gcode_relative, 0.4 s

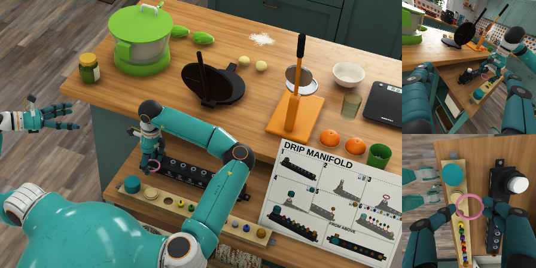R 441 38 923, 1 1 -100, 100 1 1, 47, tips 0 -32 145, 12 31 146, -12 32 147. L 406 301 1054, 65 -75 -14, -68 -65 33, 126, tips 0 75 145, 12 -74 147, -12 -74 147. Base. Camera -696 -577 2365, 66 26 -71, 40 -92 3

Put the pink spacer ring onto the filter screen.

T1 G91 G1 X71.7 Y26.3 Z6.1 A0.0 B0.0 C0.0 S31.7
